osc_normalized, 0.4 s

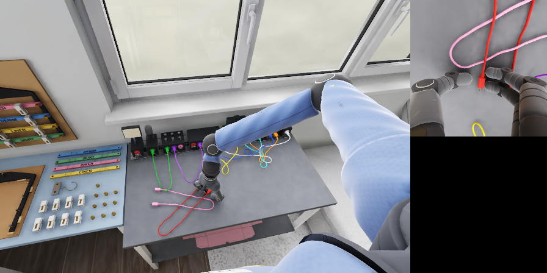R 555 -139 6, 0 -1 -100, 81 59 -1, 24, tips 0 -24 159, 15 23 160, -15 23 160. Base. Head -16 49. Camera 132 39 961, 63 -21 -75, -28 -96 4

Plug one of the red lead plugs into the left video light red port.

[-0.008, -0.003, -0.037, 0.000, 0.000, 0.000, 0.68, 0.000, 0.000, 0.000, 0.000, 0.000, 0.000, 0.000, 0.000, 0.000, 0.000, 0.000, 0.000, 0.000, 0.000]
